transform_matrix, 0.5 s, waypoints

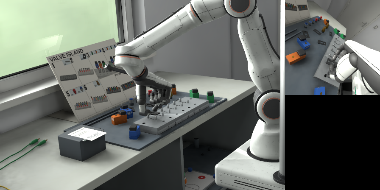R 502 89 57, 1 -1 -100, -2 -100 1, 10, tips 24 45 154, 25 88 156, 9 64 89, -15 61 79, -31 59 72. Base. Camera -564 1422 656, 61 -74 -29, -78 -62 -8
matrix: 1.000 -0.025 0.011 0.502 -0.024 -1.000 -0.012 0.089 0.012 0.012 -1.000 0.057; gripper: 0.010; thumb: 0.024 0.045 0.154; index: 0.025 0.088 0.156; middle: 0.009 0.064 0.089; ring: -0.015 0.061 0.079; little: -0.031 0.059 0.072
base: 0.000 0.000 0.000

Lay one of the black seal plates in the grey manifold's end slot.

matrix: 0.998 -0.056 0.022 0.504 -0.055 -0.998 -0.020 0.089 0.023 0.019 -1.000 0.045; gripper: 0.000; thumb: 0.025 0.051 0.152; index: 0.026 0.083 0.154; ring: -0.015 0.062 0.079; little: -0.030 0.059 0.072
base: 0.000 -0.001 0.000
